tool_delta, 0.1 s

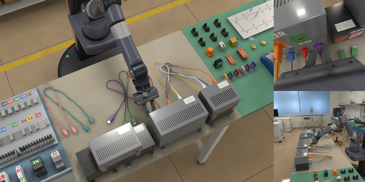R 97 1444 666, 29 76 -58, -89 -1 -45, 26. Base. Camera 1503, 2 88 48, 100 -2 0

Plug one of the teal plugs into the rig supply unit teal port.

R488524474 B500500500
